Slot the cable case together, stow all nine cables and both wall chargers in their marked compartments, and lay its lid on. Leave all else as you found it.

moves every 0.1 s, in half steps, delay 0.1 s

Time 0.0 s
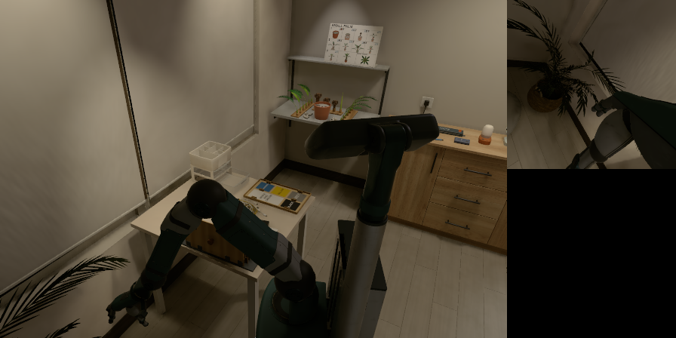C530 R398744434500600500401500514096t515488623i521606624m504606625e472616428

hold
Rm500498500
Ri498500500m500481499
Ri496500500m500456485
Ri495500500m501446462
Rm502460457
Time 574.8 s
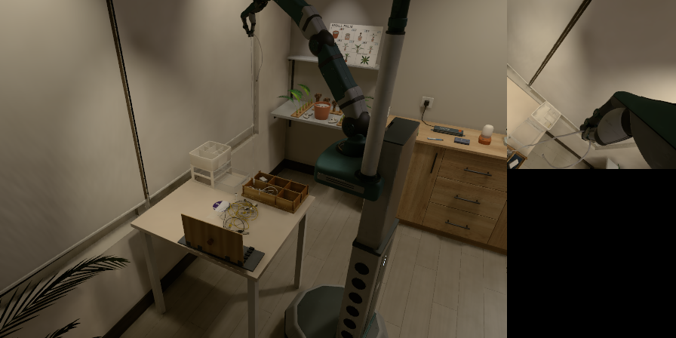C530 R498559674511599511419503558000t514542625i524548625m508551626e567556600

R497552512490494485500
R497552510495482481500
R500544500505454471500
R505534491515426462500
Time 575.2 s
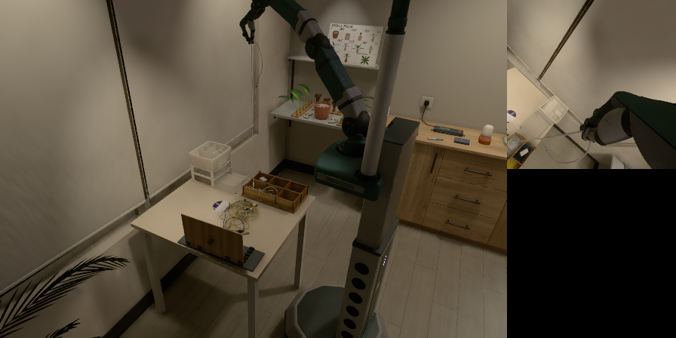C530 R498568675520598507417514554000t514542625i524548625m508551626e564560604

R508524486518410457500
R510514487514404455500
R511510485512402456500
R513510486511402460500
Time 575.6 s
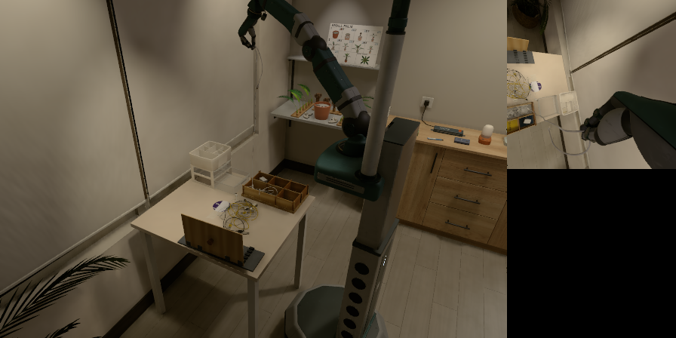C530 R500572674535587535407537503000t514542625i524548625m508551626e560563605

R519508483510400462500
R524504482508400466500
R522506485504400465500
R521508491500398468500
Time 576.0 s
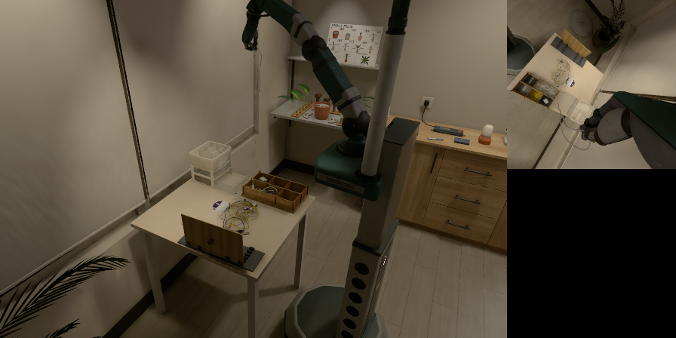C530 R503574672518574565445562444000t514542625i524548625m508551626e562560601

R523510492498398468500
R530514492493400473500
R536530491490418478500
R540550491490440485500
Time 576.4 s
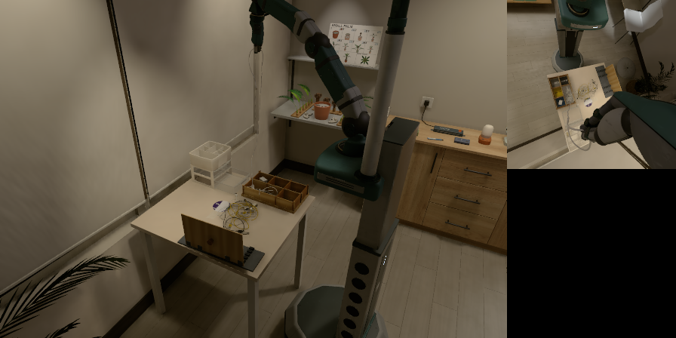C530 R507576670486575565508566425000t515542625i524548625m508551626e565557599

R538566490493474492500
R538572487498502496500
R536576486498516499500
R533578487500518500500
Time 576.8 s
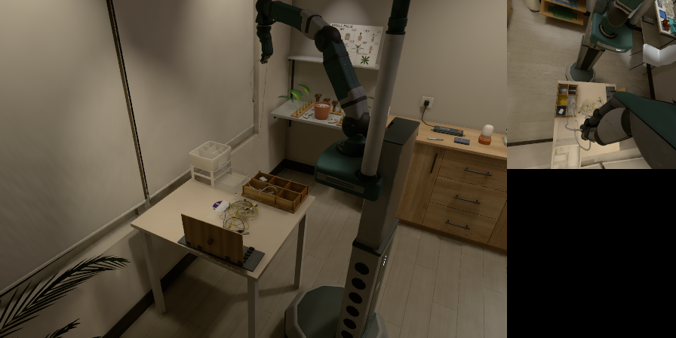C530 R515590668481578559522563425000t515542625i524548625m508551626e574549592

R529580487500520500500
R523580484500524500500
R514582480498530499500
R504584477498534499500
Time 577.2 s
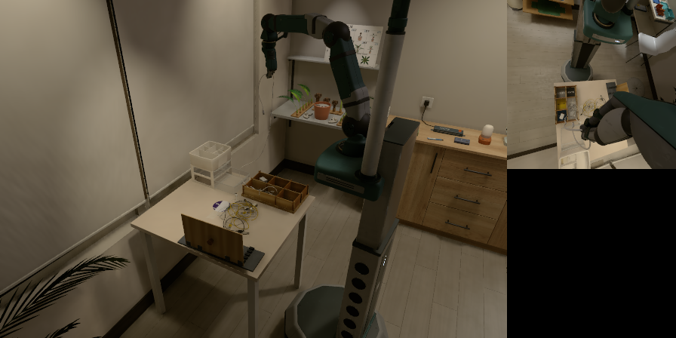C530 R520605666488578561512563423000t515542625i524548625m508551626e578547588

R496586475499536502500
R494586474499538502500
R496586475499538502500
R492586477499538502500
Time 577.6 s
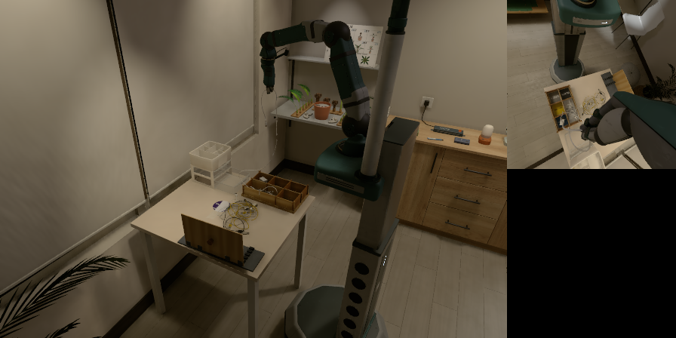C530 R521625660506579562489562422000t515542625i524548625m508551626e577547588

R485588482499542502500
R476586490499544502500
R468584500499546502500
R463584504499548502500
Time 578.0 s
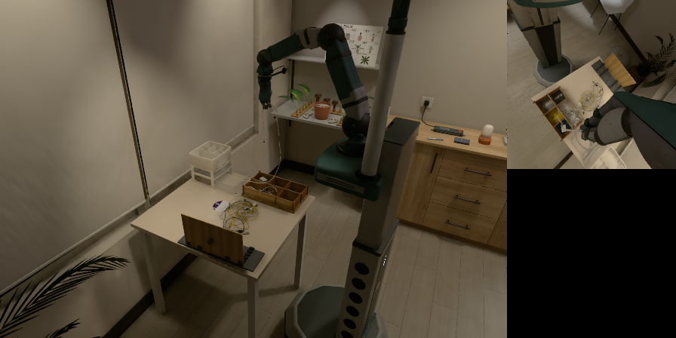C530 R519641657521579558468561428000t514542625i524548625m508551626e572550591

R462584506499550502500
R464584507499550502500
R467582509499550502500
R472582509501552503500
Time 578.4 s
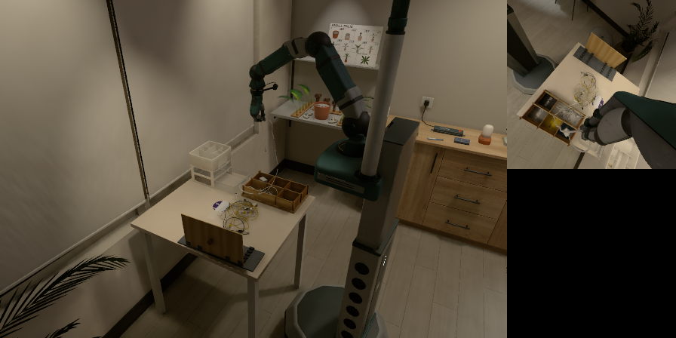C530 R512658657539580546444560443000t514542625i524548625m508551626e562558599

R481582510501556503500
R488580509501560503500
R491580511499562502500
R496580511499562502500
